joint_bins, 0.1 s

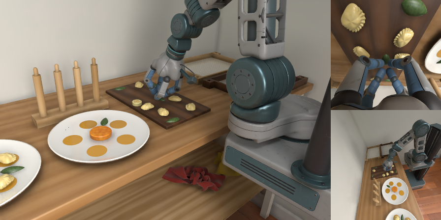R joints -75 84 4 134 -6 19 -55, 479 129 59, 41 3 -91, 60 74 29, 13, tips 0 -19 156, 19 0 157, 0 13 154, -13 0 154. Torso joints 573. Base. Camera -176 720 435, 64 -62 -45, -68 -73 4

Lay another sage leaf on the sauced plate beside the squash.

125 122 128 127 130 128 131 14 128 128 128 128 128 128 128 128 128 128 128 128 128 128 128 128
